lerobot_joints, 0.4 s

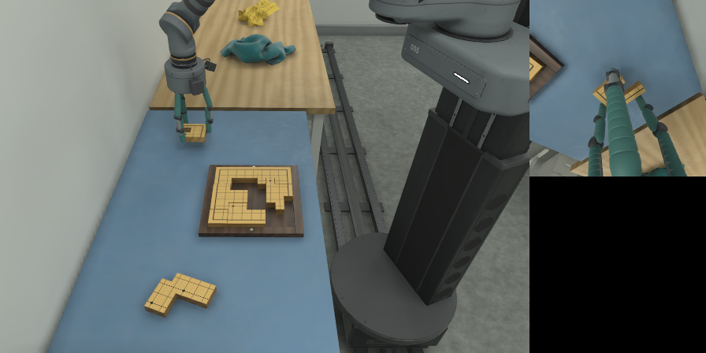R joints 14 28 86 51 -12 50 -129, 568 -361 54, 2 0 -100, 95 -30 2, 76. Torso joints 882. Base. Camera 713 562 694, -27 -69 -67, -93 37 1
{"j1.pos": 14.1, "j2.pos": 28.3, "j3.pos": 85.8, "j4.pos": 50.6, "j5.pos": -12.2, "j6.pos": 49.6, "j7.pos": -128.5, "grip.pos": 60, "t1.pos": 881.8, "forward.pos": 0.0, "left.pos": 0.0, "turn_left.pos": 0.0}

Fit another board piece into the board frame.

{"j1.pos": -10.7, "j2.pos": 52.5, "j3.pos": 76.3, "j4.pos": 76.4, "j5.pos": -8.5, "j6.pos": 31.3, "j7.pos": -95.7, "grip.pos": 52, "t1.pos": 880.4, "forward.pos": 0.0, "left.pos": -0.2, "turn_left.pos": 0.0}
